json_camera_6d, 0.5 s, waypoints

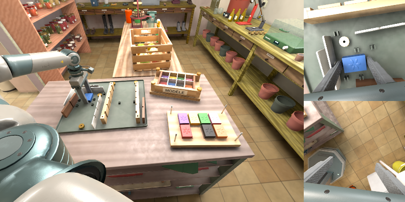R 527 266 289, 0 71 70, 83 40 -40, 128. L -394 -24 825, 0 71 70, 6 70 -71, 76. Base. Head 34 45. Camera 1424, 0 -71 -71
{"right": {"position": [0.527, 0.266, 0.289], "rotation": [0.564, -0.581, 0.587, 0.826, 0.397, -0.401], "gripper": 0.128}, "left": {"position": [-0.394, -0.024, 0.825], "rotation": [0.998, -0.041, 0.042, 0.058, 0.701, -0.711], "gripper": 0.076}, "base": [0.000, 0.000, 0.000], "head": [0.599, 0.780]}

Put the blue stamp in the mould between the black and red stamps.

{"right": {"position": [0.527, 0.266, 0.289], "rotation": [0.564, -0.582, 0.586, 0.826, 0.398, -0.400], "gripper": 0.128}, "left": {"position": [-0.394, -0.035, 0.814], "rotation": [0.999, -0.039, 0.038, 0.054, 0.704, -0.709], "gripper": 0.061}, "base": [0.000, 0.000, -0.001], "head": [0.599, 0.780]}
